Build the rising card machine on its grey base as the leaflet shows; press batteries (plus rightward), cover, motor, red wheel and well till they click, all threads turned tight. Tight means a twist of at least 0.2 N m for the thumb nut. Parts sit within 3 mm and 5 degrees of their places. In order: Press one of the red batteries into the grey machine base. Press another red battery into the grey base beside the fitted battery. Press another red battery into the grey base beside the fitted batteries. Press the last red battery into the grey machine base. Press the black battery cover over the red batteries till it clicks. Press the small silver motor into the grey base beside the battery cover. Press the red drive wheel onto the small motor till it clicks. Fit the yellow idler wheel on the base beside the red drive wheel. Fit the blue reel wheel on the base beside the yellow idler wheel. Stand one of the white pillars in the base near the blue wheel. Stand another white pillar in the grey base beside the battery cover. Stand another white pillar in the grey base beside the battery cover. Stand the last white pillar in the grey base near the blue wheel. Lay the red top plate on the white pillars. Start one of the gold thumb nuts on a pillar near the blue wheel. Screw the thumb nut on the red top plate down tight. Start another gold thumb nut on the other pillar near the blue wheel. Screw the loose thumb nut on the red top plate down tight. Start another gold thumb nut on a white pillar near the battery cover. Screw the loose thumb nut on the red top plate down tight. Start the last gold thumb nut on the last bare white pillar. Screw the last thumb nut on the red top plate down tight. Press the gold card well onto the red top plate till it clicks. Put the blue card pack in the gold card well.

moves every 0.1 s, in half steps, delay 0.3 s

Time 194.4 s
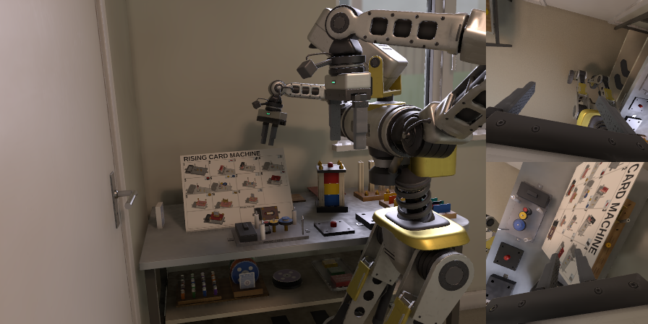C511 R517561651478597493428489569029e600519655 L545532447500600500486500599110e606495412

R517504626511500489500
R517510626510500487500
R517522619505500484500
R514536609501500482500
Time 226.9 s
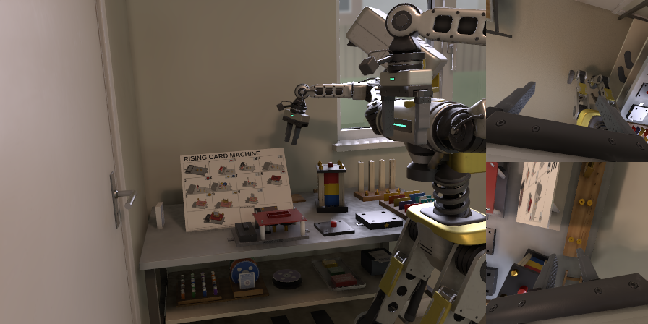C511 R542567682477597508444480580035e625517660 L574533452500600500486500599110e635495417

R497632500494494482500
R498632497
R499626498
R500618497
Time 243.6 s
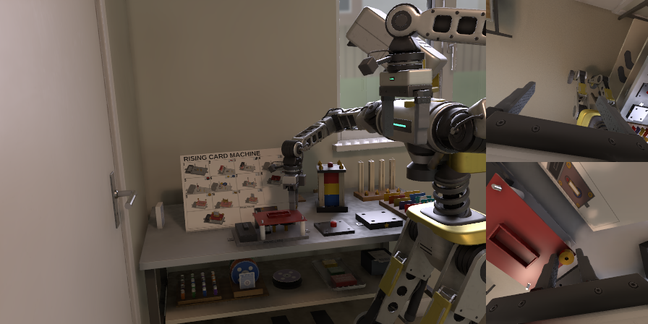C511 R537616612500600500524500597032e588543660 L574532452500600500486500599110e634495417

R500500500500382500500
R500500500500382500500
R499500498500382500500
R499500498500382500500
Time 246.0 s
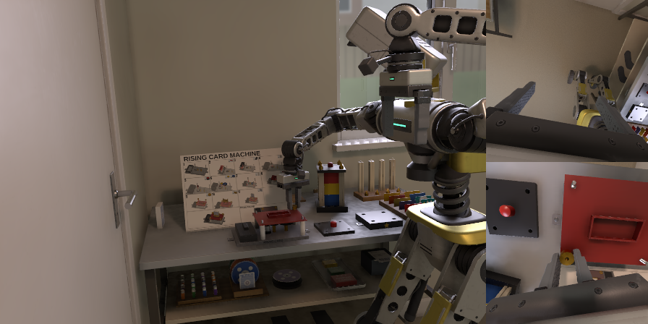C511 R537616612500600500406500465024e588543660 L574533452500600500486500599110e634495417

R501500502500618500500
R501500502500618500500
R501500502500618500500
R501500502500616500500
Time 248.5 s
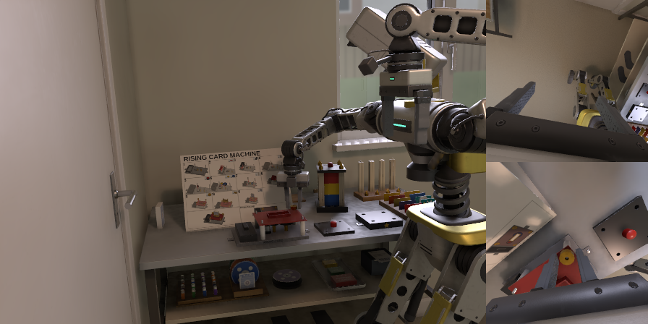C511 R537616612500600500596500473032e588543660 L574532452500600500486500599110e634495417

R500500500500382500500
R500500500500382500500
R500500500500382500500
R500500500500384500500
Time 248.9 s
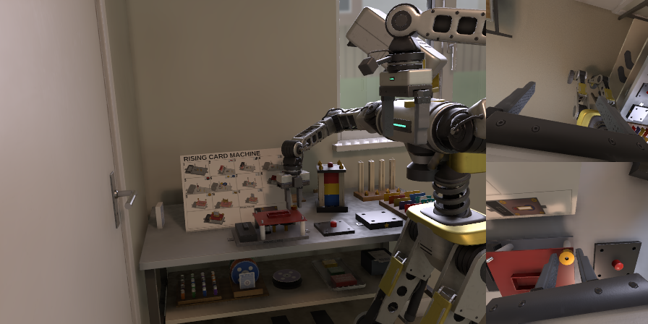C511 R537616612500600500591500542032e588543660 L574532452500600500486500599110e634495417

R500500500500384500500
R500500500500382500500
R500500500500382500500
R500500500500382500500
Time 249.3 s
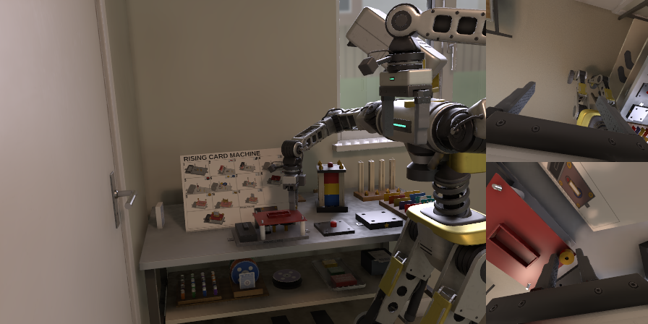C511 R537616612500600500524500597032e588543660 L574532452500600500486500599110e634495417

R500500500500382500500
R500500500500384500500
R500500500500384500500
R500500500500382500500
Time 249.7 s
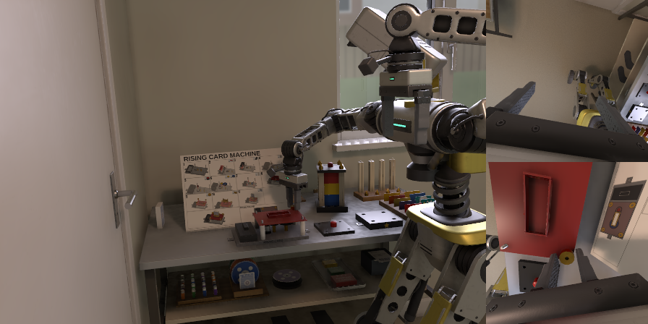C511 R537616612500600500439500580032e588543660 L574532452500600500486500599110e634495417

R500500500500382500500
R500500500500384500500
R500500500500384500500
R500500500500382500500
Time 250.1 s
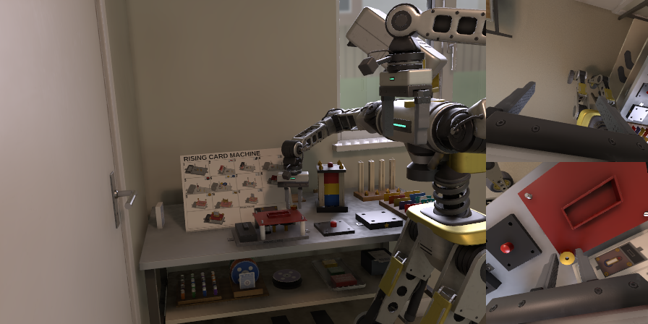C511 R537616612500600500400500503032e588543660 L574532452500600500486500599110e634495417

R500500500500382500500e498492501
R500500500500382500500
R500500500500410500468
R501502502502458499500
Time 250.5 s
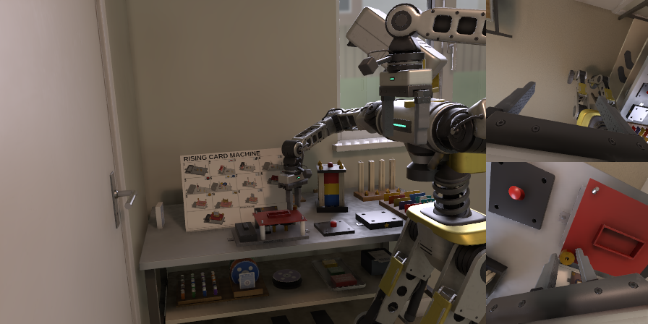C511 R537616612500600500435500424032e589543660 L574532452500600500486500599110e634495417

R500500500
R500500500500500500500
R500500500500526500500
R500500500500574500500
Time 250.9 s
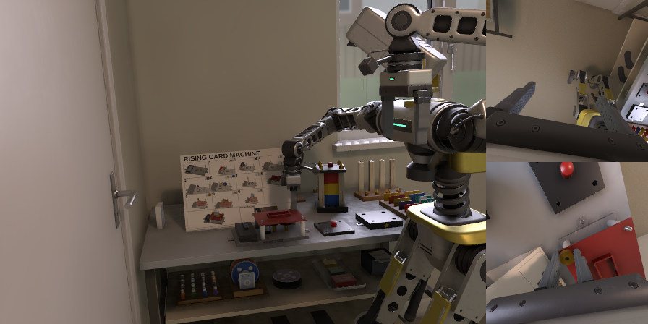C511 R537616612500600500492500400025e588542660 L574532452500600500486500599110e634495417

R500500500500606500500
R500500500500616500500
R500500500500618500500
R500500500500618500500
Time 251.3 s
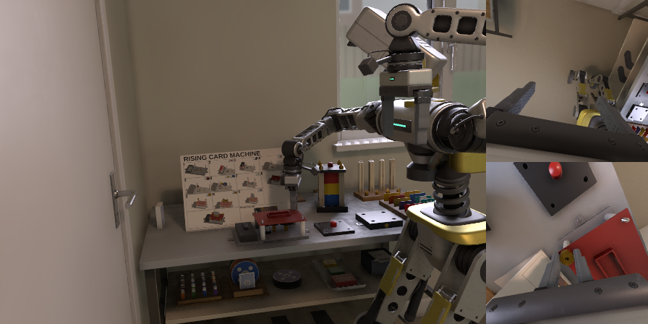C511 R537616612500600500467500405025e588543660 L574533452500600500486500599110e634495417

R500500500500618500500
R500500500500618500500
R501500502500616500500
R501500502500616500500
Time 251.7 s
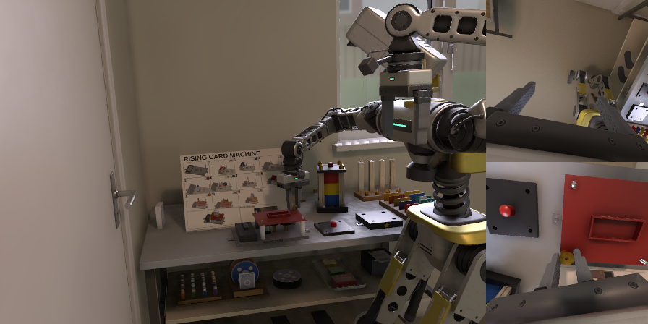C511 R537616612500600500406500466025e588543660 L574532452500600500486500599110e634495417

R501500502500618500500
R501500502500618500500
R501500502500618500500
R501500502500618500500
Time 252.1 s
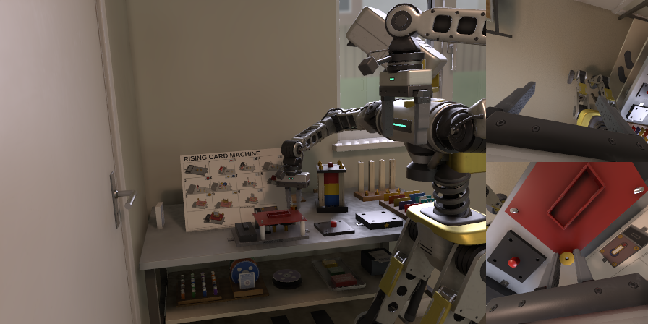C511 R537616612500600500414500551025e588543660 L574533452500600500486500599110e634495417

R501500502500618500500
R503500500500616500500
R502500499500616500500
R502500499500618500500e498494501
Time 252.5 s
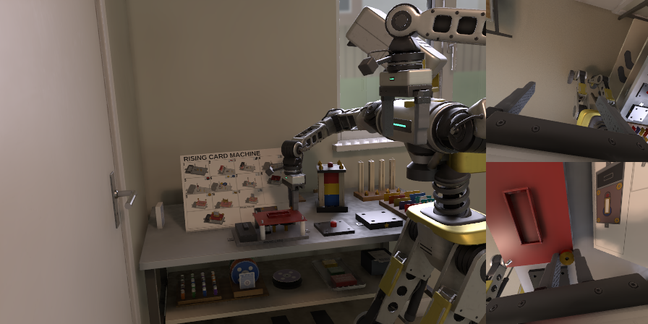C511 R537616612500600500486500599025e588543660 L574533452500600500486500599110e634495417

R502500499500618500500
R502500499499618498500
R500500500499618498500
R500500500500618500500
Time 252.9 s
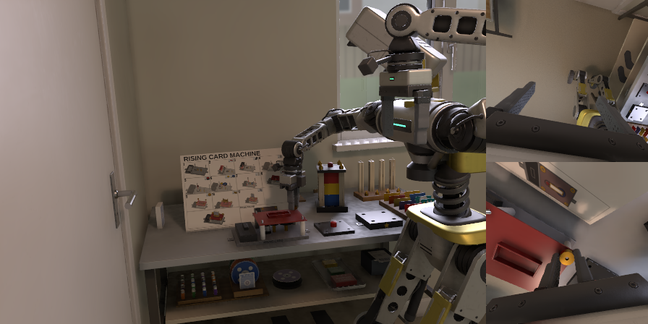C511 R537616612500600500568500573025e588543660 L574532452500600500486500599110e634495417

R500500500500592500500
R500500500500546500500
hold
hold
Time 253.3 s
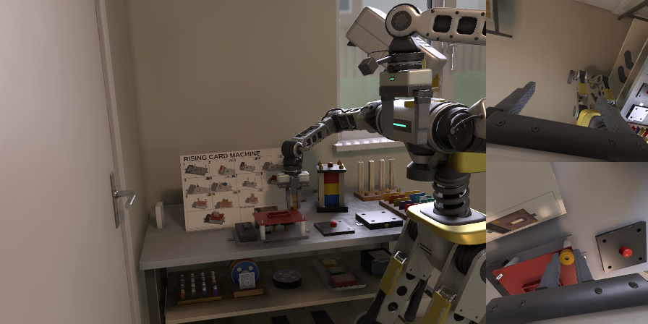C511 R537616612500600500600500494024e588543660 L574532452500600500486500599110e634495417

R501500502500502500510
R501500502500502500508
hold
hold
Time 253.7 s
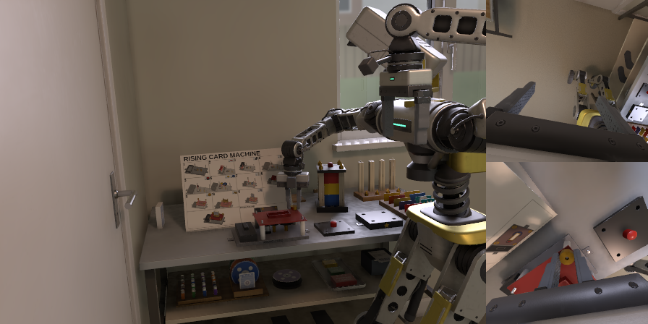C511 R537616612500600500597500474025e588543660 L574532452500600500486500599110e634495417

R499496498
R500474500
R502448503500496500500
R507416512500470500500
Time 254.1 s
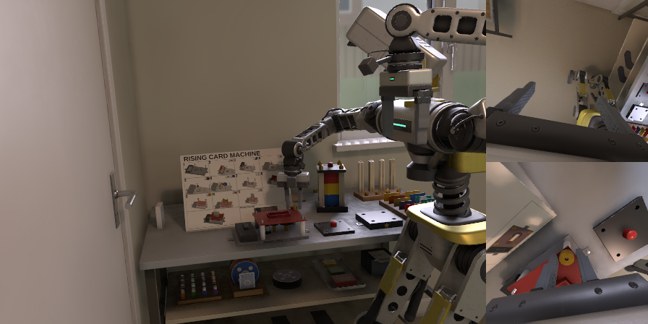C511 R538616612500600500596500474033e589543660 L574532452500600500486500599110e634495417

R514394525500444500500
R527392545500434500500
R539404566500430500505e582432508
R547428590502430499500e601430500
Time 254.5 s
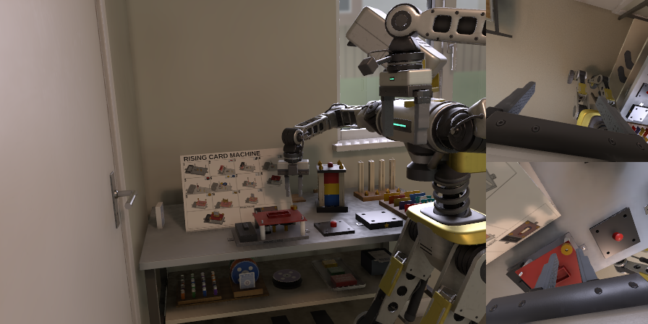C511 R538602614500600500599500489033e591539661 L574533452500600500486500599110e634495417

R551454605500432497500e607434491
R547476616499432498500e596450484
R537492623500430500500e575470482
R522500627500428500500e544488489
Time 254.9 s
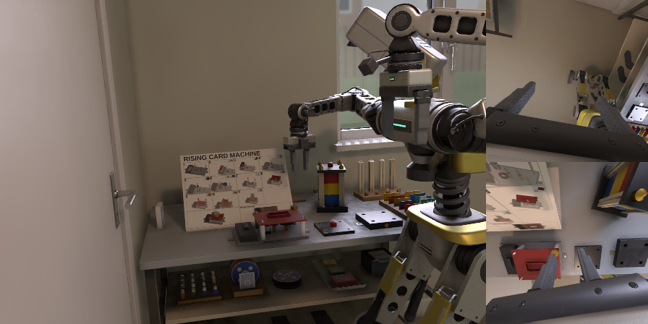C511 R547583631500600500592500540038e609524663 L574533452500600500486500599110e634495417

R506500629502426499500e516502498
R488500628503428500500e485514507
R471504626503428500500e460524513
R457512621502428499500e437534516
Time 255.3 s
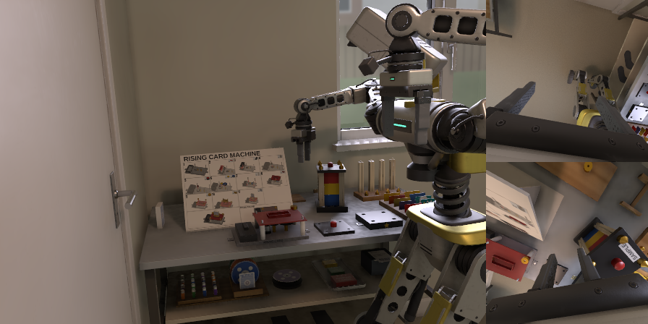C511 R554581658500600499559501581038e625517659 L574532452500600500486500599110e634495417

R448526616502430499500
R446552603502432499500
R449578585503432500500
R459604562503430500500
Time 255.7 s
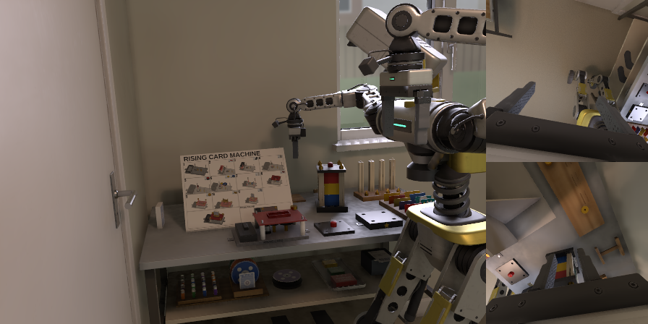C511 R547583685500600499510501600038e618521662 L574533452500600500486500599110e634495417

R471618540501428502500
R482624519501428502500
R492618506503432500500
R497592500503448500500
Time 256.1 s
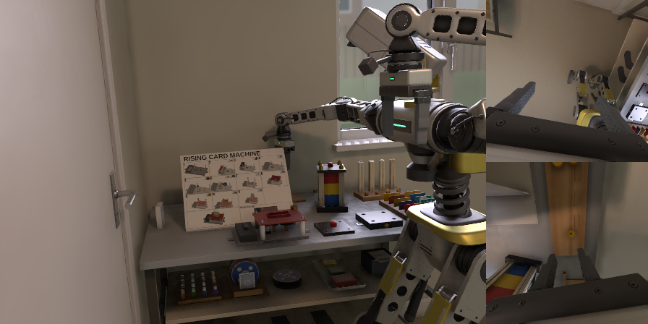C511 R538601702500600499459501591038e599533663 L574532452500600500486500599110e635495417

R499560498502468499500
R499528498500484500500
R499510498
hold
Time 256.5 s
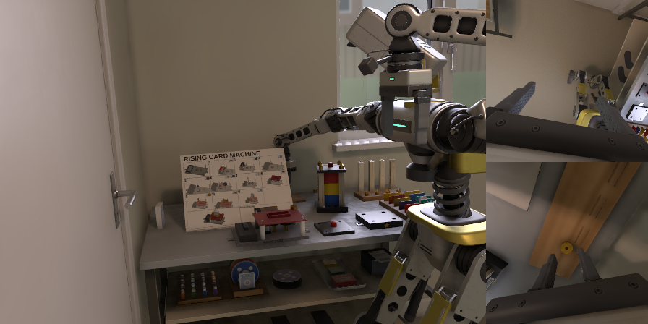C511 R537623704500600500424500565038e589542660 L574532452500600500486500599110e635495417

hold
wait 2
R499512498
R499526498
R500530500
